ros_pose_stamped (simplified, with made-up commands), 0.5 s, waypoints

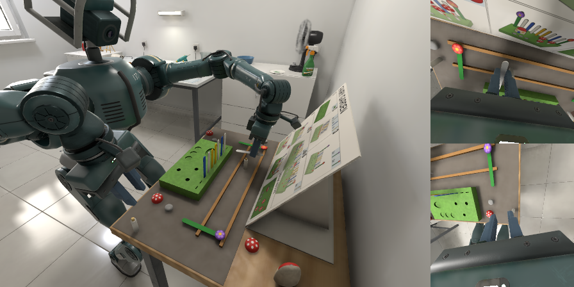R 401 -262 132, 10 26 -96, 16 -96 -24, 24. L 553 91 58, -17 0 -99, 2 -100 -1, 11. Base. Camera 671 -448 432, -37 76 -54, 90 44 0
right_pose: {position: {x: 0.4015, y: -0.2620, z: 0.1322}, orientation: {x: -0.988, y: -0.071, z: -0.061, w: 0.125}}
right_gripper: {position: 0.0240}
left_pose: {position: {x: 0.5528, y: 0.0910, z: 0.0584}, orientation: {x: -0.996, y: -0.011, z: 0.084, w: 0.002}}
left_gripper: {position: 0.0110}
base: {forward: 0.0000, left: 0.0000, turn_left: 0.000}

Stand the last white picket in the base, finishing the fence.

right_pose: {position: {x: 0.4014, y: -0.2621, z: 0.1324}, orientation: {x: -0.988, y: -0.071, z: -0.061, w: 0.125}}
left_pose: {position: {x: 0.5108, y: 0.0057, z: 0.1187}, orientation: {x: -0.965, y: -0.009, z: -0.263, w: 0.001}}
left_gripper: {position: 0.0000}
